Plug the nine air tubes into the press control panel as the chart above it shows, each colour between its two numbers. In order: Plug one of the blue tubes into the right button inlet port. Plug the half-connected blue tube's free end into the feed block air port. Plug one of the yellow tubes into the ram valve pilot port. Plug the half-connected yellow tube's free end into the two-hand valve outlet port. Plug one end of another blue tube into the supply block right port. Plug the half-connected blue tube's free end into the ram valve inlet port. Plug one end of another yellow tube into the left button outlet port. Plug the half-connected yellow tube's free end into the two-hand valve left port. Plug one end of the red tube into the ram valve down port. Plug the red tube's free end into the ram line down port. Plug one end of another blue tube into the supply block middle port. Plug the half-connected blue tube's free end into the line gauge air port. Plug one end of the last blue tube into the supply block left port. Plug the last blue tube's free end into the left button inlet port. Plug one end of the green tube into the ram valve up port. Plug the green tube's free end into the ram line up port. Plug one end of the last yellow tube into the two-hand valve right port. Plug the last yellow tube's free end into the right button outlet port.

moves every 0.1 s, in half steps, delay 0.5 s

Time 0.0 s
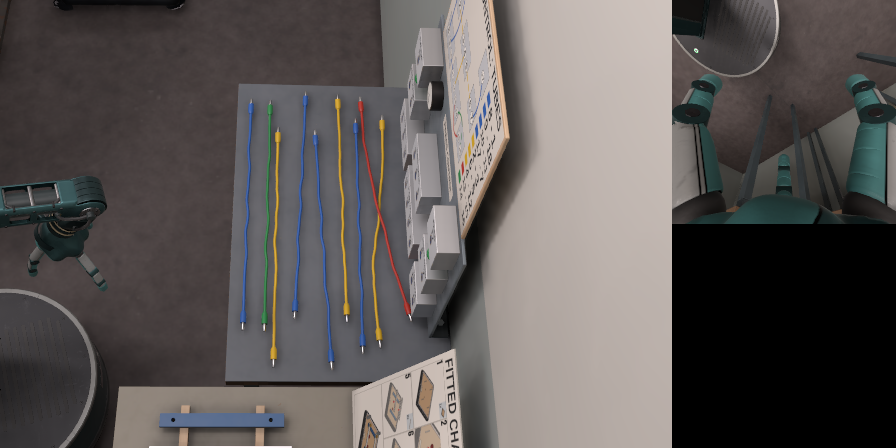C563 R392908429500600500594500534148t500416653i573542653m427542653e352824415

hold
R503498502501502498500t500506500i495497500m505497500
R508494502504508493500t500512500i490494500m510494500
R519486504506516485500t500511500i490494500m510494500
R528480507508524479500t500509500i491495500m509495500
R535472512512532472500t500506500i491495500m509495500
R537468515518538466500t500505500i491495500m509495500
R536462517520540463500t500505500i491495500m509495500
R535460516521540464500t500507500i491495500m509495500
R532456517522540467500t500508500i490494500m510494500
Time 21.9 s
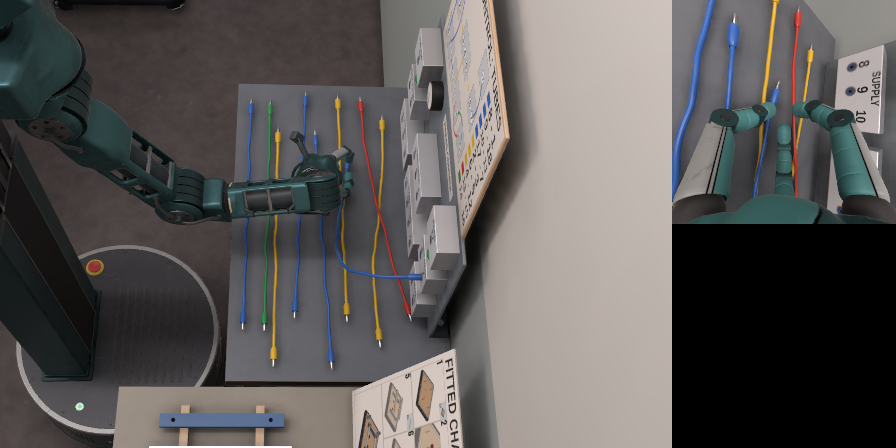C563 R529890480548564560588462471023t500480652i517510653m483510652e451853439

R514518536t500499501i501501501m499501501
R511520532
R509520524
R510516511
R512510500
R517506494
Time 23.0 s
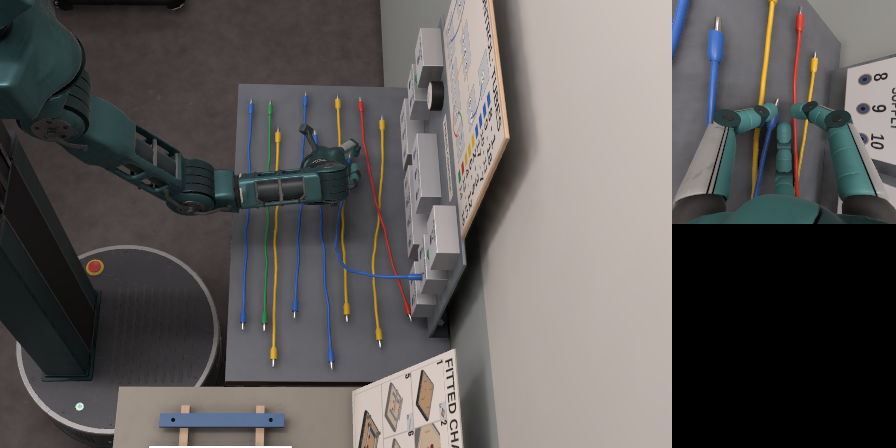C563 R533897489548564560588462471018t500482652i515509652m485509652e456850443

R499502474
R498502476
R500502481
R501502487
hold
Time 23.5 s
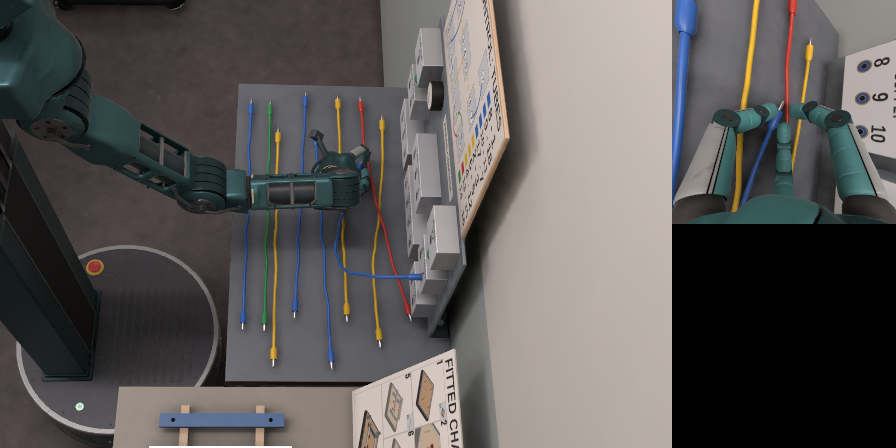C563 R539897486548564560588462471018t500482652i515509652m485509652e461847442

hold
hold
R499502497
R499502495
R500502493
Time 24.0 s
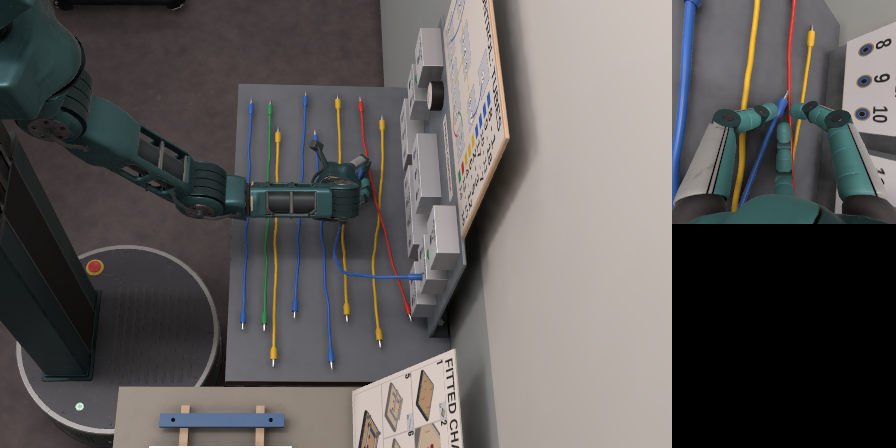C563 R539898480548564560588462471018t500483652i515509652m485509652e461847439

R500502493t500499501
hold
hold
Rt500498501
hold
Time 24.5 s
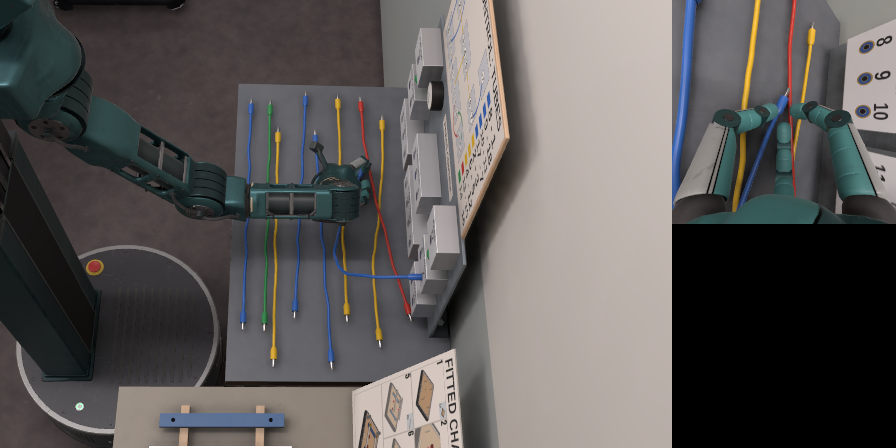C563 R538898480548564560588462471017t500483652i515509652m485509652e461847439

Rt500502500i498499500m501499500
Rt500505500i496498500m503498500
R498504499
R496504500t500504500i496498500m503498500
Rt500504500i496498500m503498500
R497504498t500504500i496498500m503498500
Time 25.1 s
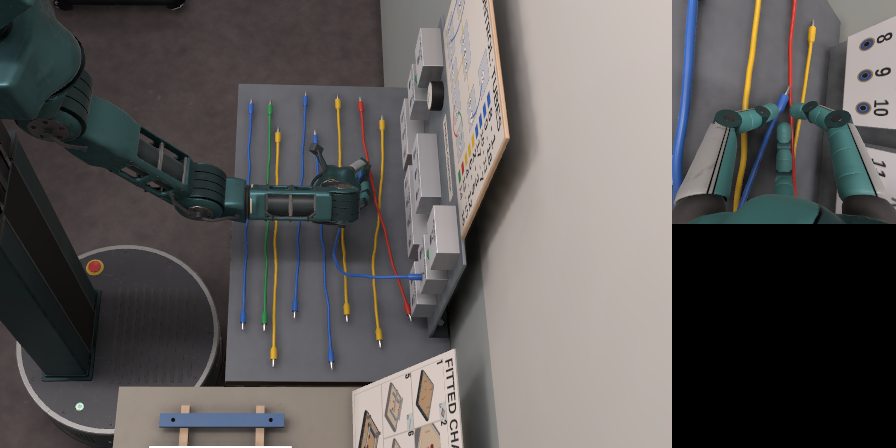C563 R538898479548564560588462471017t500483652i515509652m485509652e461847439

R497504498t500505500i496498500m504498500
R498500499t500506500i496498500m504498500
R499492497502502501500t500502499i496497500m505497500
R498476487505510503500i495497499m501499499
R496458475510516503500i494497499
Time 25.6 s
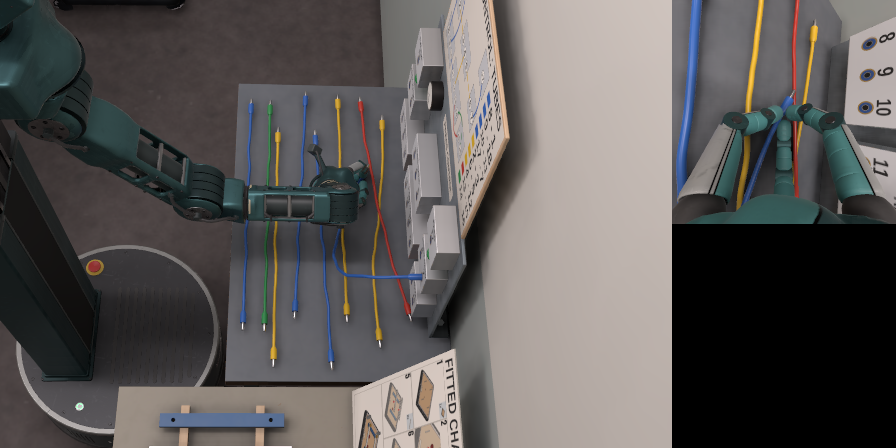C563 R538898479548564560588462471006t500490653i509505652m489507652e460847439

R494438455514526504500t500509496i492495495m510494495
R494424436520534505500t500522488i477487482m526485483
R497416419527538509500t500532478i466481466m537479467
R499412411532538509500t500534475i465480462m538478463
R501408408534536509500t500530479i469482469m534481469
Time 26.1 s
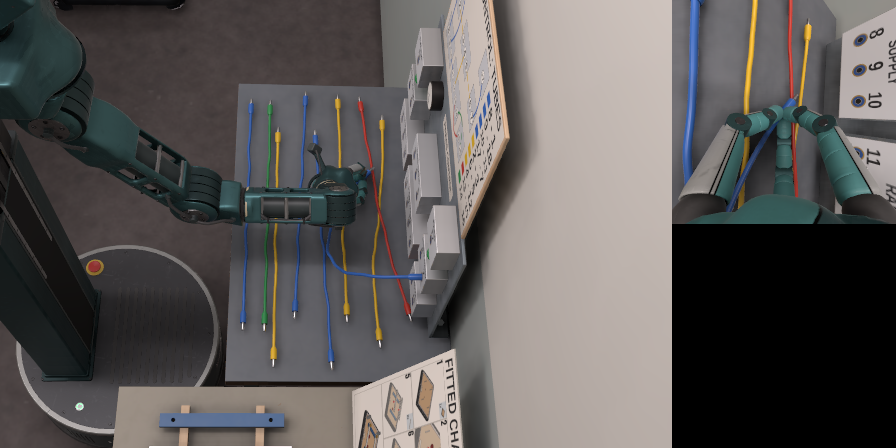C563 R537895476550564559587464466002t500490654i505503653m489506654e458849438

R507408406535534507500t500527481i472484474m531482473
R510406406535532507500t500528481i472484473m532482472
R511406407537530508500t500529480i471483472m532481471
R513408408539526509500i470483471m533481470
R514408406537524508500t500530479i469482470m534480469
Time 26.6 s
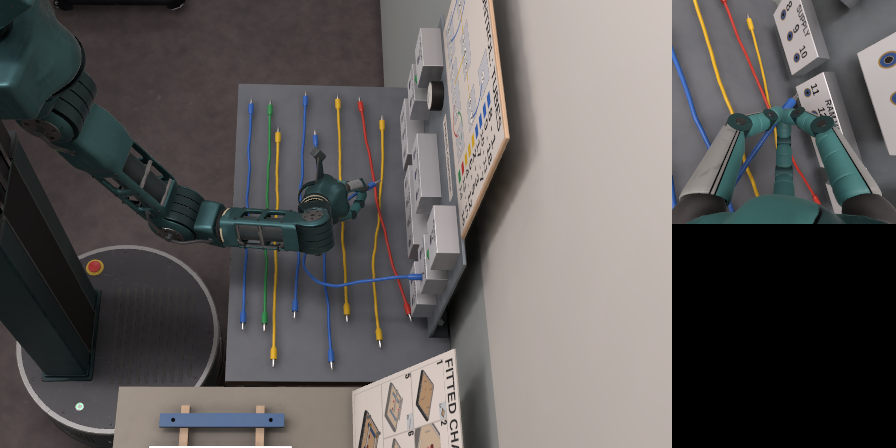C563 R536873457564555554572481434000t500492653i502501651m492504652e450853430

R515410404533522510500t500531478i469482469m535480468
R516412407532518512500t500532477i468482467m535480466
R517422417528516512500t500530479i470482470m534481469
R517436429519512511500i470483471m533481470
R514456450511508509500t500529480i471483472m532481471
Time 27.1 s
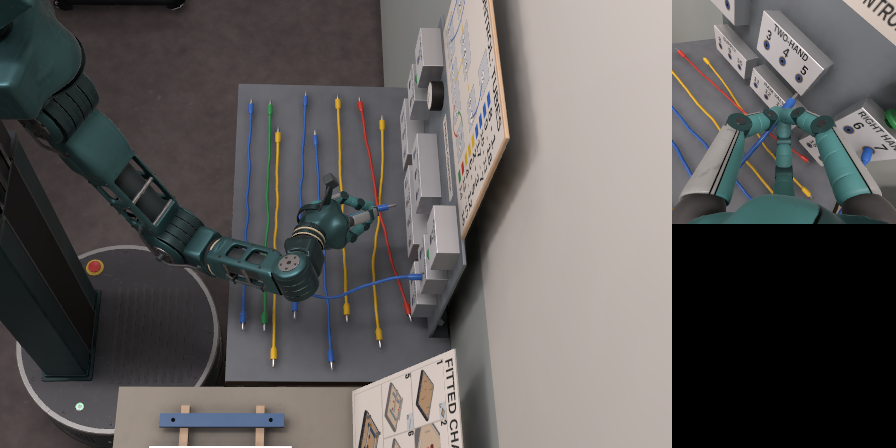C563 R540845429575542551549516414000t500492653i502501651m492504653e452849414

R511474469508506507500
R505490487t500524485i476486480m527485479
Rt500518490i483490487m520488486
R500500500
hold
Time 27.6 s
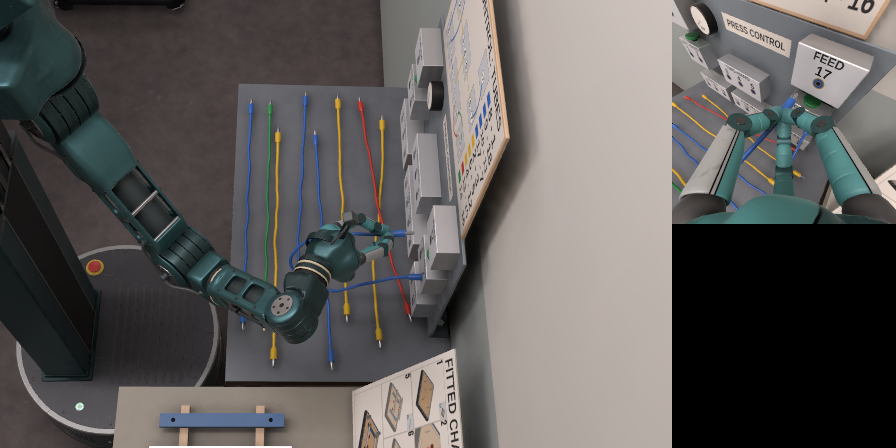C563 R544826408577539550535539415000t500492653i502501651m492504652e458838401

hold
hold
R502500501
R506500501
R512498500
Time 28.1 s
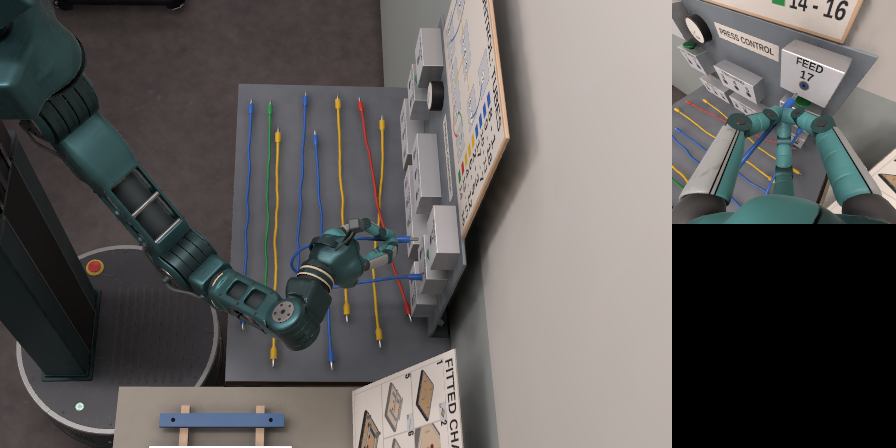C563 R544825406577540550533541415000t500491653i503502651m492505653e459837400

R519498500
R523498500
R522500502500502500500
R520500502500504500500
R520500502500510496500
R521500503499516490500
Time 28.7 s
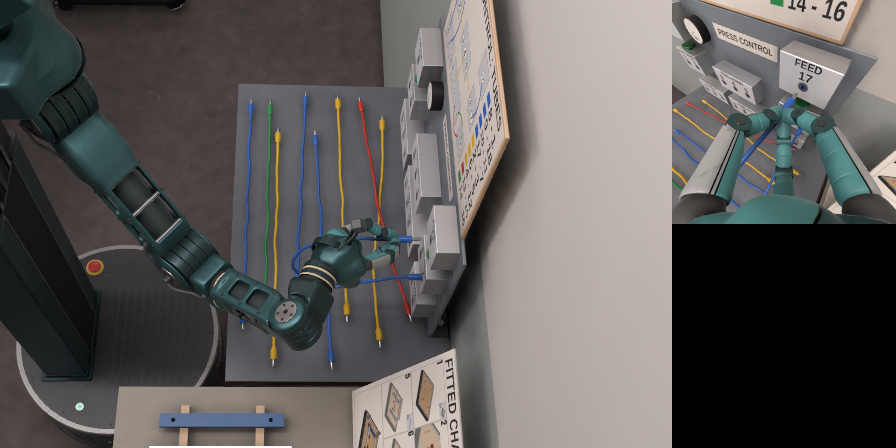C563 R546824406577540550533541415000t500491653i503502651m492505653e460836399

R526502504498520487500
R530502504501518487500t500514492i488493491m515491490
R531502502501512491500t500510495i493496495m510494494
R531502502500506496500t500508496i494496496m509495495
R528502500t500509496i493496496m511494494
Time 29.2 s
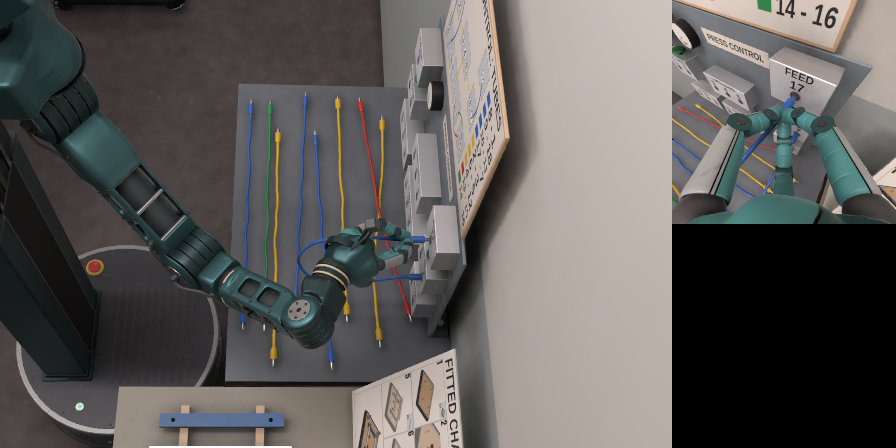C563 R551824406579539547531541414000t500491653i503502651m492505653e462834400

R514504504t500510495i491495495m512493493
R494504506t500512495i490494494m512493493
R479506508t500513494i489494493m513492492
R472506509t500513493i488493492m514492491
R470506508t500514492i487492491m515491490
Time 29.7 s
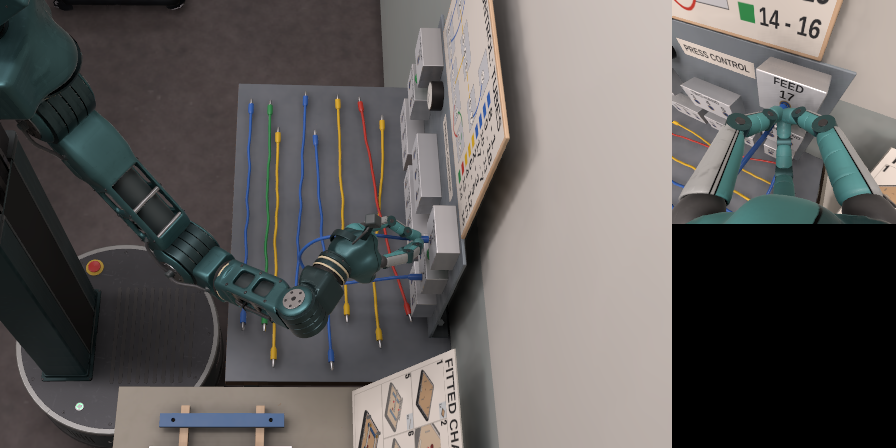C563 R556823406587532537524539411000t500491653i504502652m491505653e460838403

R480506507499498502500t500515492i486492491m516491490
hold
Rt500515492i485491490m516491490
Ri484491489m517490489
Rt500516491i483490488m518490488
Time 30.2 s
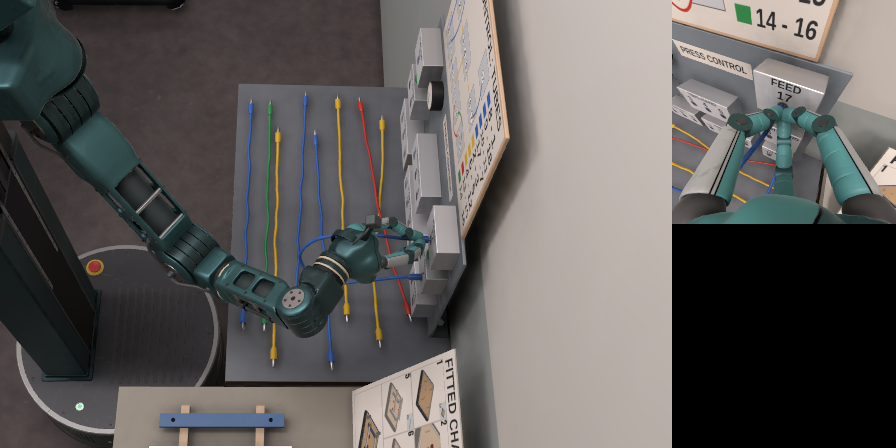C563 R555823405588531536523538411000t500491654i504502652m491505653e459839404

Rt500517490i482489487m519489487
Rt500518490i481489486m520489486
Rt500514492i485491489m516491489
Rt500504496i496498496m506497495
Rt500494499i507504500m496502500
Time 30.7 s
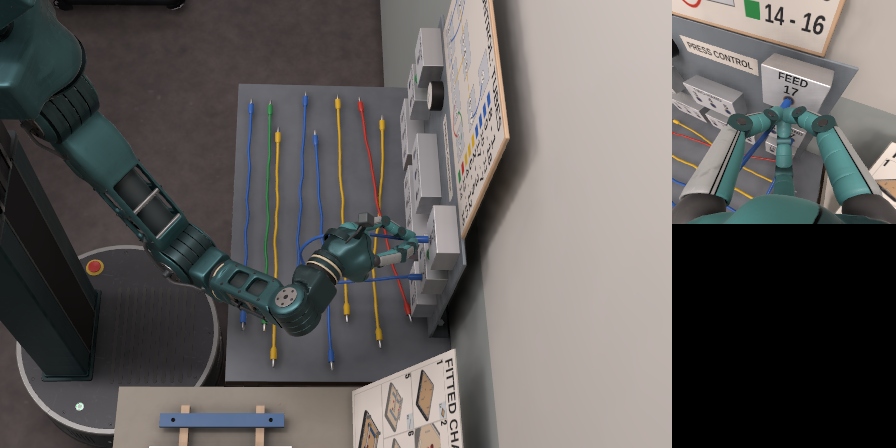C563 R553824406588531536523538411000t500492653i504502652m493504652e458841404

Rt500492499i509505501m493504500
Rt500492500
Ri505503501
Rt500499500
hold
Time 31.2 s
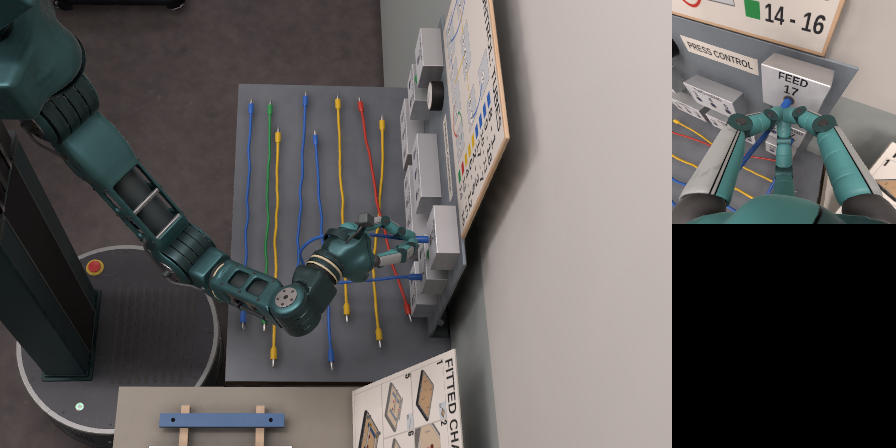C563 R553824406588532537523538411000t500491653i505503651m492504652e458841404

Rt500501500
hold
R499500502500504496500
R497502501501508491500
R496504502501510487500
R496502502499510486500
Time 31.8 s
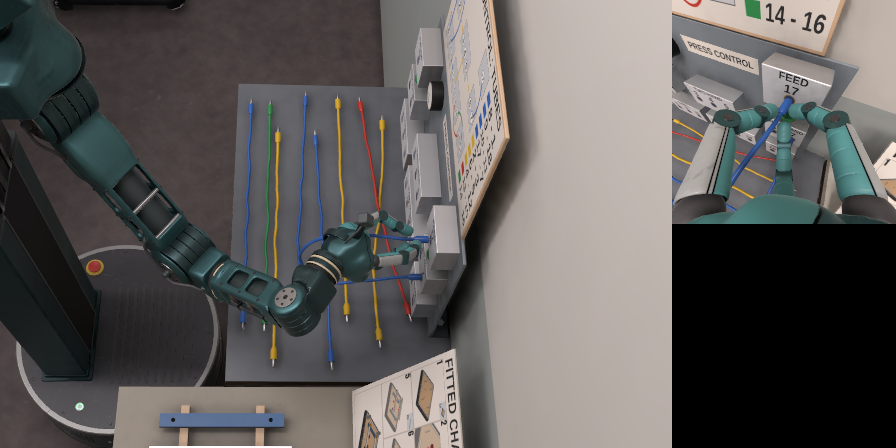C563 R552824406588532537524538411016t500483652i514508652m486508652e457841404

R496502502499508490500
R499502502500504496500
hold
hold
R498500499i499499500
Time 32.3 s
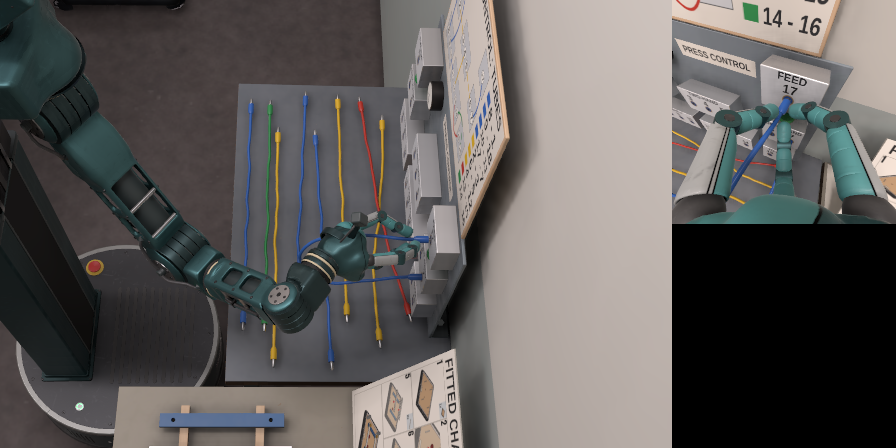C563 R552825406592524531521536409016t500484652i514508652m486508652e454845407

R496500500t500504500i496497500m504498500
R495500501
Rt500504500i495497500m504498500
R499502502t500504500i495497500m504498500
Rt500505500i495497500m504498500
R504500500t500505500i495497500m505497500
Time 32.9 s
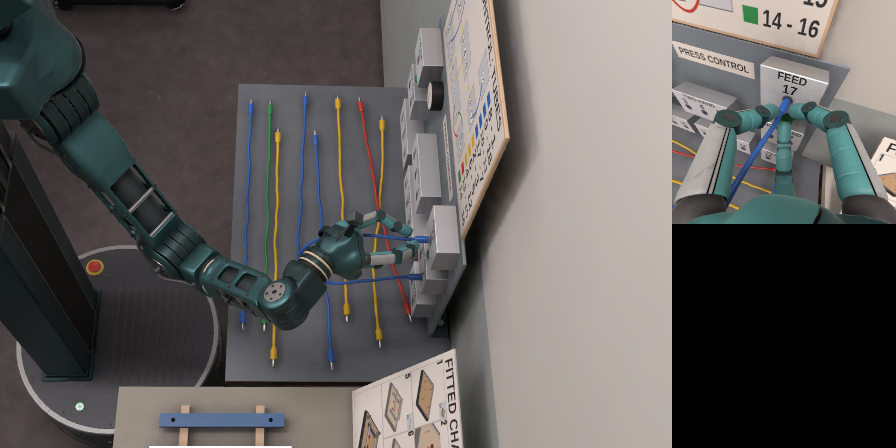C563 R552825406593522529520536409015t500484652i513508653m486508652e452846408

R509500501t500506499i495497499m505497499
R515500502t500501499i494497499m506496499
R522502502t500515492i483490489m517490489
R526502499t500526483i470483473m531482474
R528500500t500534475i463479459m539478460
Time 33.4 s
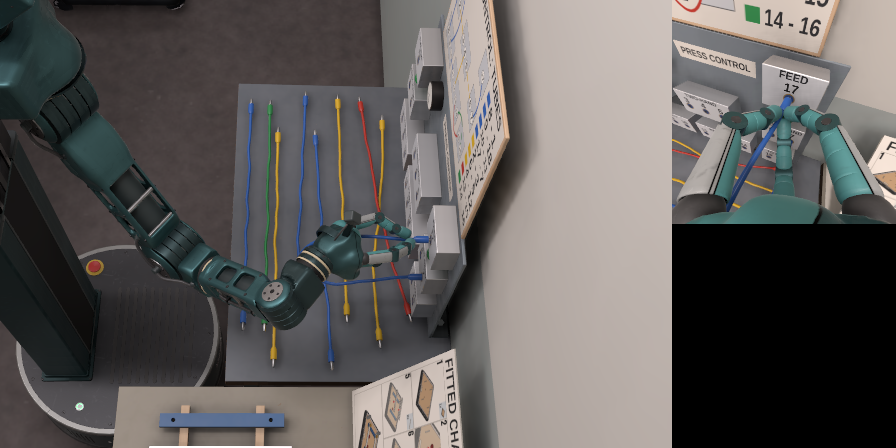C563 R551825407593522529520536409004t500489653i507504653m490506653e452846409

R530502501t500530480i467481467m535480468
R528504503t500526484i471483473m531482474
Rt500521487i475486478m527485479
Rt500518490i479488483m522487484
R522502502t500514493i484491488m517490489
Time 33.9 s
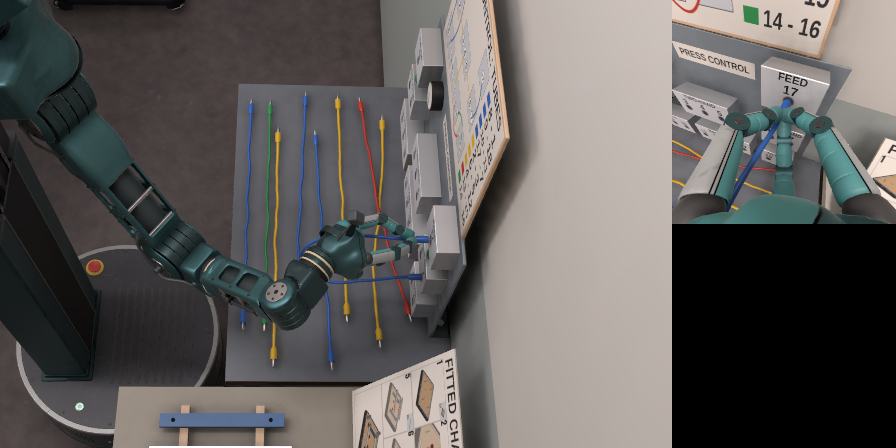C563 R552825407593522530520536409000t500491653i503502653m492504653e454845408

R522500502t500509496i489494493m512493493
R523500500t500507497i493496495m509495495
R522502499
R521504501
R517506503
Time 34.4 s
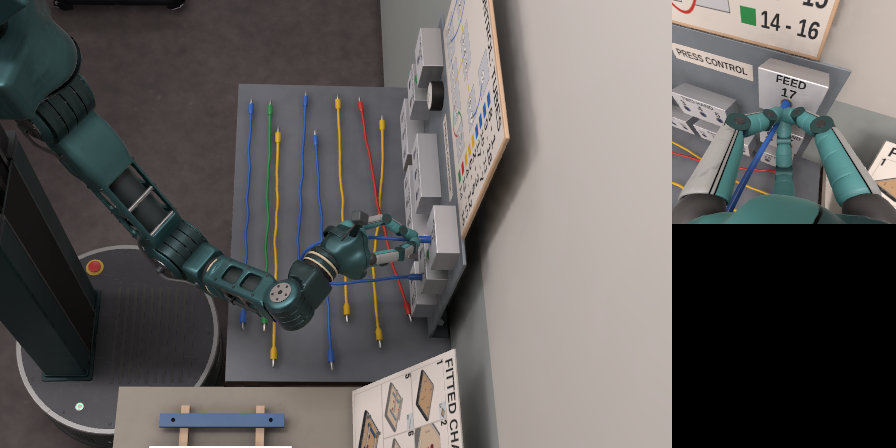C563 R554825407593522530520536409000t500492652i503502652m492504653e455844408

R510506503
R501504503
R493504503
R489504503
R489502503t500509496i490494494m511494494
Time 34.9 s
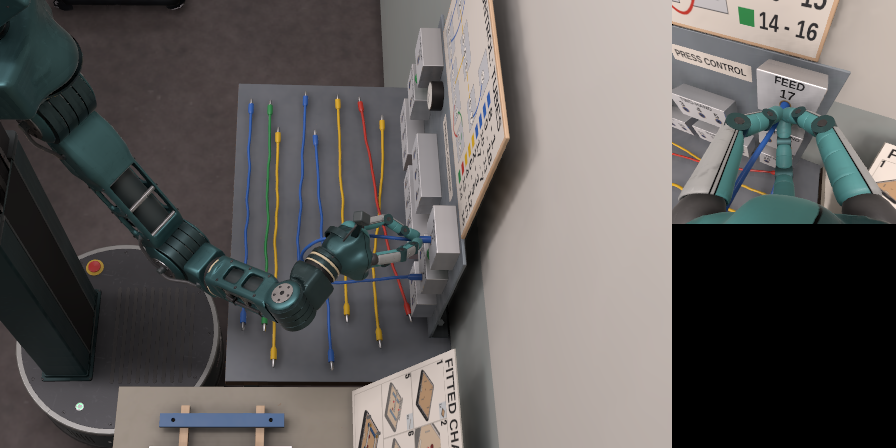C563 R554824406593522530520536409000t500491653i504502653m491505653e455844408

Ri489494494m512493494
Rt500511495i488493493m513493493
Rt500512494i487493492m514492492
Ri486492491m515491491
Rt500513493i485492490m516491490
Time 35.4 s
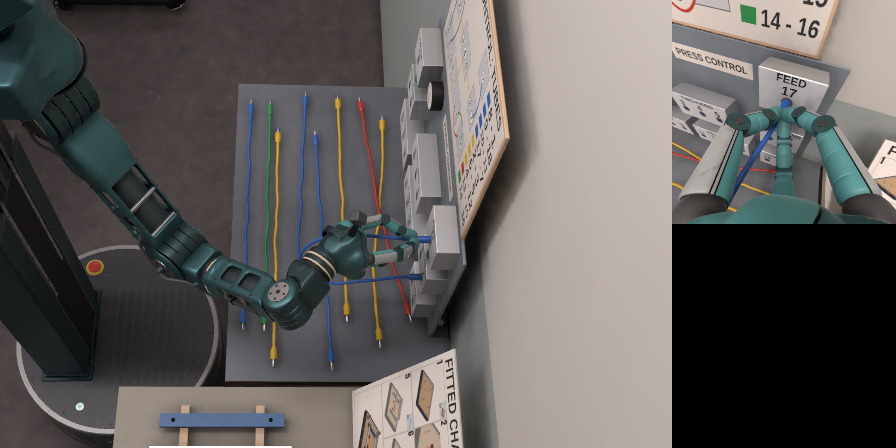C563 R553825407593522529520536409000t500491653i504502653m492505653e453846408

R495500501t500509494i489494492m512493492
R497500501t500499497i501501497m502499496
Rt500490499i512507499m492505499
R497500501t500488500i514508501m490506500
R496498500t500489501m489506501
R496494495t500495501m494503501
R494484490499500502500t500499500m498501500
R492472486496500502500t500501500i501501500
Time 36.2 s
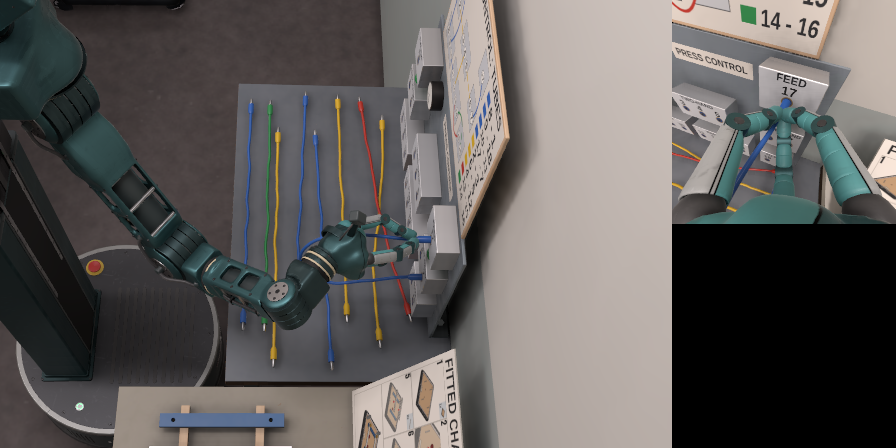C563 R553825407593522529520536409000t500490653i504502652m491505653e453846408

R490452494491500507500
R490432506485502510500
R493432528477506515500
R494448553471512518500
R495486571469520517500
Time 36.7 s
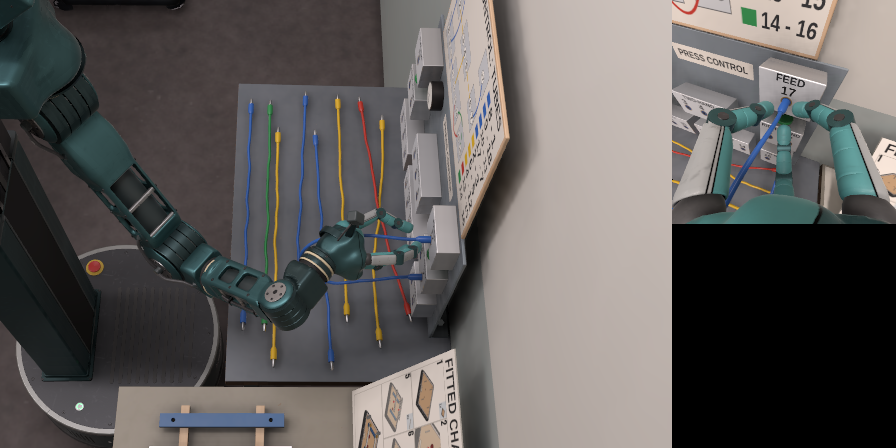C563 R552823406593523529520536409027t500477653i518510653m481511653e453845408

R491528581470524515500
R490564580473526514500
R490588571476526513500
R493604559477524512500
R496612549479522511500
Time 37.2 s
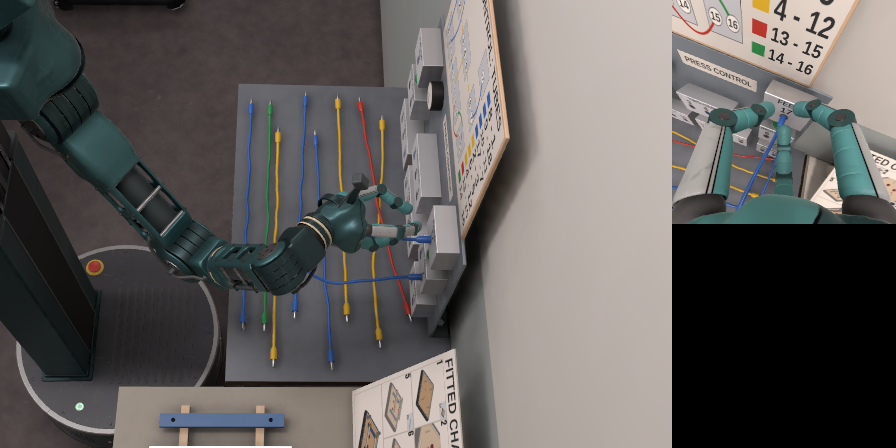C563 R550808412591539516510519402026t500478653i518511653m481511652e462840409

R501616538481520512500
R504620528480518514500
R509622517480516514500
R512622507482514515500
R515622498484510516500
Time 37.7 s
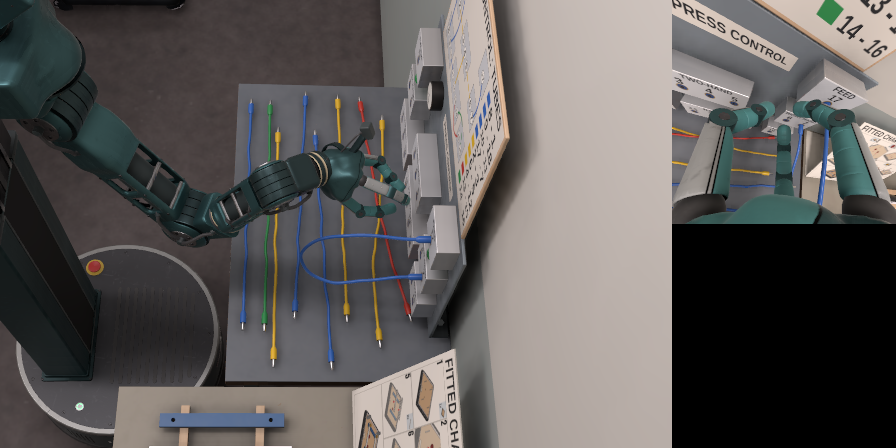C563 R548827429586550488487497401026t500478653i518511653m481511652e456850428

R518620490484508516500
R519612483485508514500
R518598481486506512500
R515572483490504508500
R510544487494502506500
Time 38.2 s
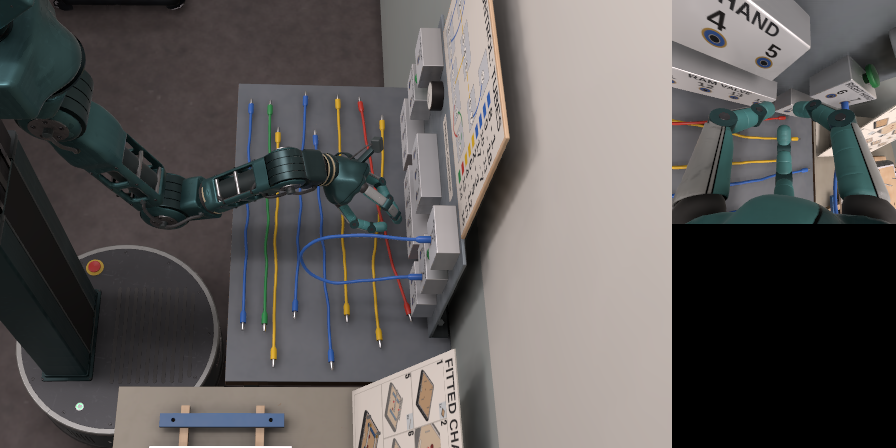C563 R549863435574556463472475407026t500478653i518511653m481511652e443857439

R505522491498502503500
hold
R501500498
hold
hold
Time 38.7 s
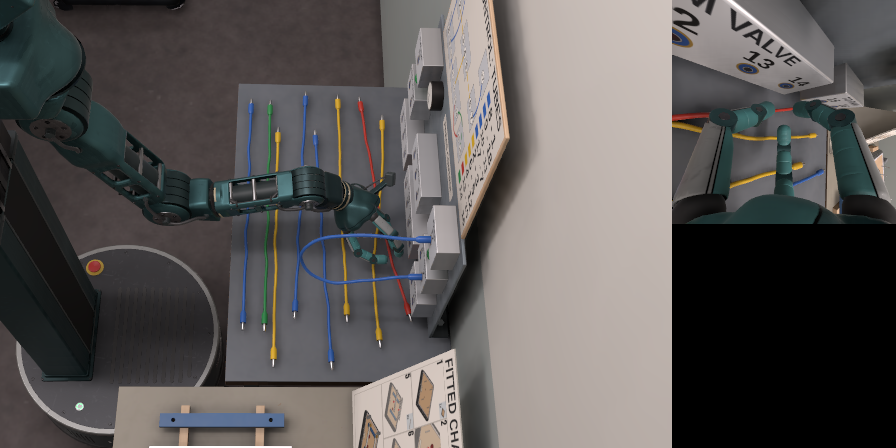C563 R553888431566558452471461413026t500478653i518511653m481511652e445856440

R505506496
R508514491
R512522488
R513528489
R510526492
R506520494
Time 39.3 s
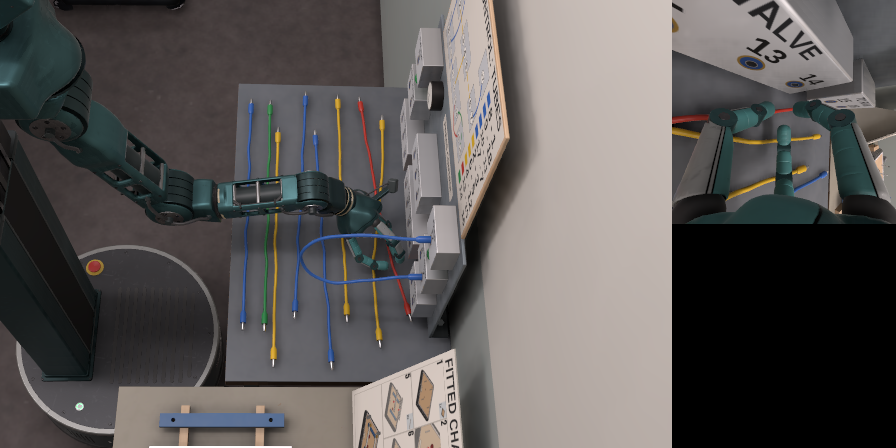C563 R554890430564559451471460413026t500478653i518511653m481511652e446856440

hold
R500502500
hold
hold
R499504502t500502500i498499500m501500501
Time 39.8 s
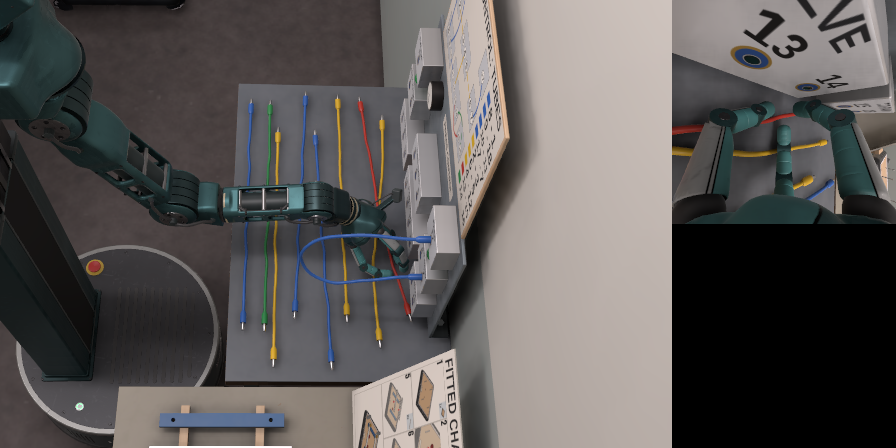C563 R557896427564559451471460413026t500478653i518511653m481511652e448854439

Rt500505500i495497500m504498501
R497506501t500505500m504498500
R499506502t500505500i495497500m506497500
R501506503t500505500i495497500m506497500
R500506504t500505500i495497500m506497500
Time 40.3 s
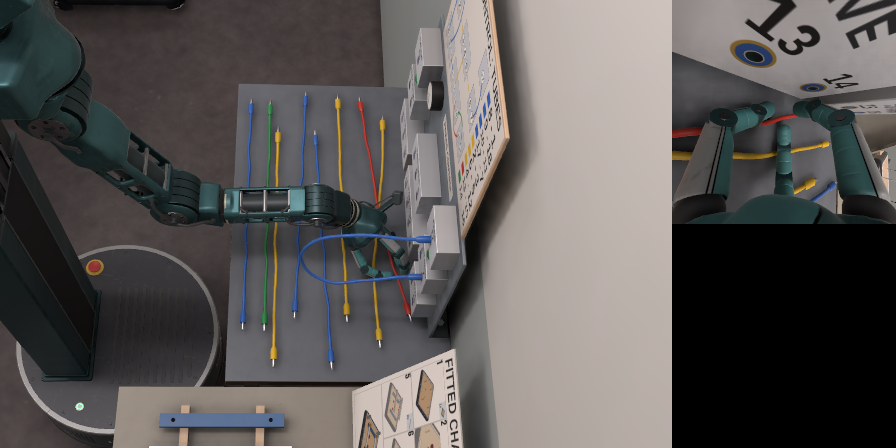C563 R557897427564559451471459413026t500479653i518511653m482511652e449854439

R498506503t500505500i494497499m506496499
R498506503t500506500i494497499m506496499
Rt500506500i495497500m506496499
Rt500507499i495497500m507496499
R499502502t500508498i495497499m508496498
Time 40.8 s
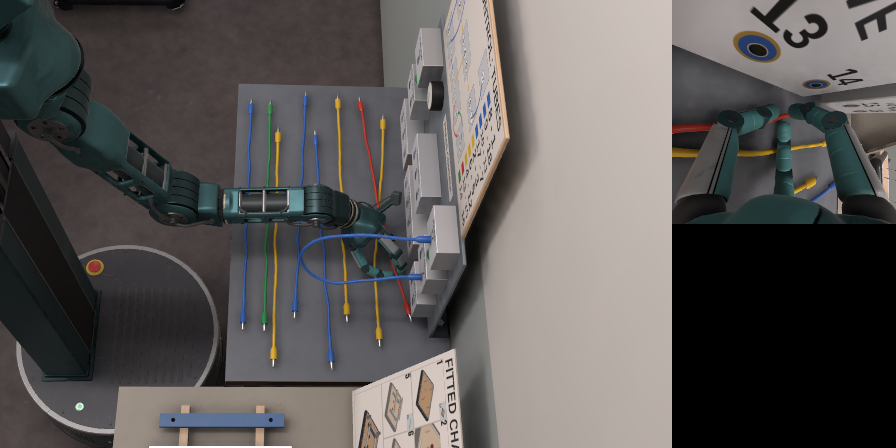C563 R556898427564559451471459413011t500487653i511507653m487507653e448854439

R497498501t500509498i494497499m508495498
R491488499500504500500t500511494i489493493m513493492
R485478498500508500500t500524486i472484479m529483478
R476472497500510500500t500535474i461477461m540477460
R470470496500512500500t500537472i459476456m542476456
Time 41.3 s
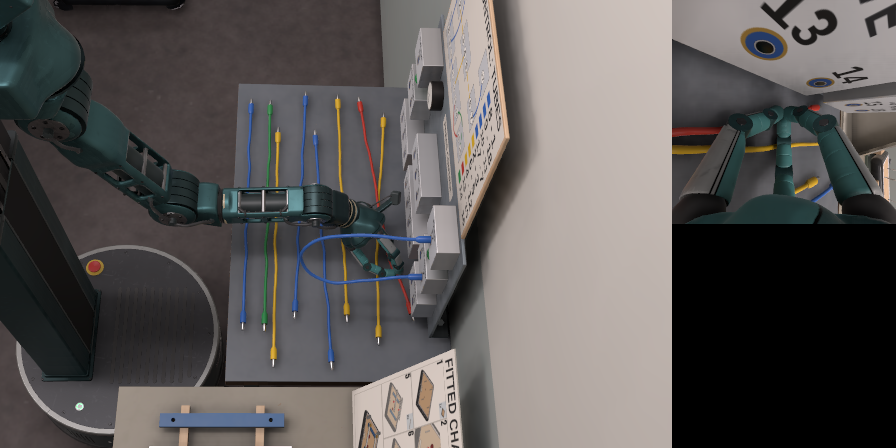C563 R556898427564559451471459413001t500491654i506504654m491505655e448855439

R463476496500516500500
R458486496500518500500
R458502496500518500500
R461516495500518500500
R468524495498514499500
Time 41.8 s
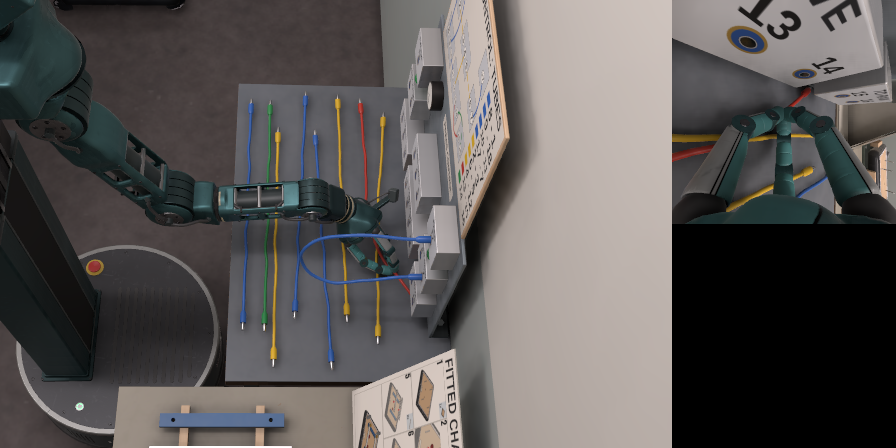C563 R553894427562559448467460415000t500493654i505503654m494504654e445856439

R477526496498510499500
R485526498500506500500
R493520500500504500500
R496514500
R498508499
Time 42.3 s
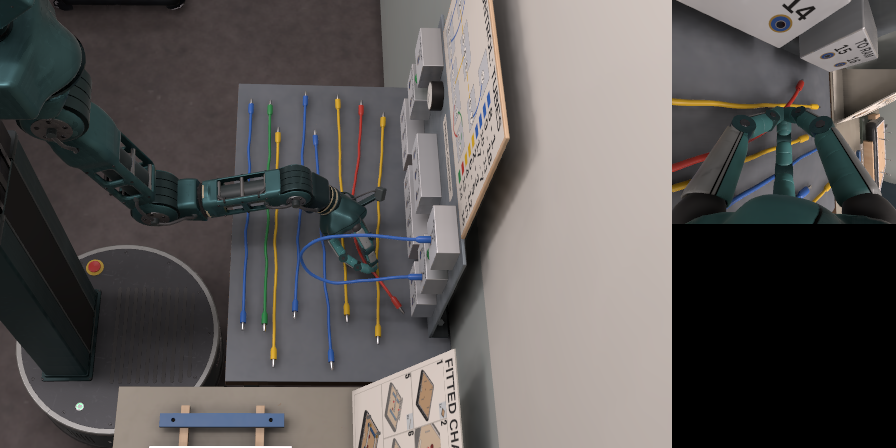C563 R542893426553559439454460421000t500494654i504503654m494503654e438859441

hold
hold
hold
R500496500
R500488500500502500500
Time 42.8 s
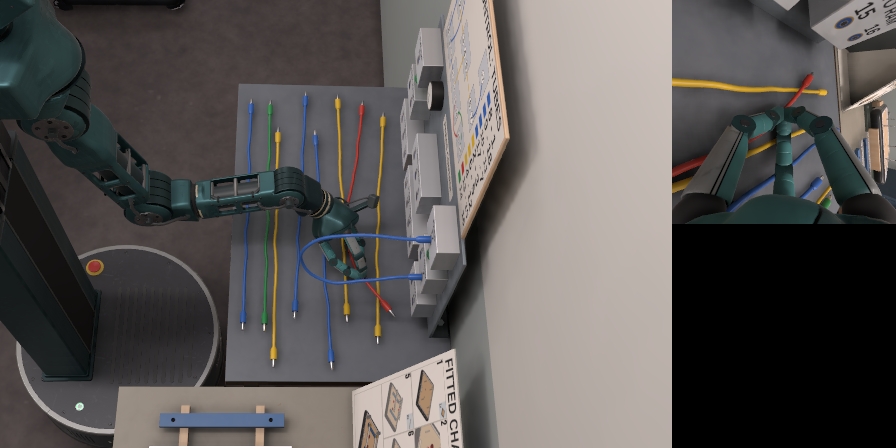C563 R538898425550559436449460424000t500494654i504503654m494503654e435860441

R500474500500510500500
R500464500500518500500
R502466501500530500500
R503476502500538500500
R503490502500544500500
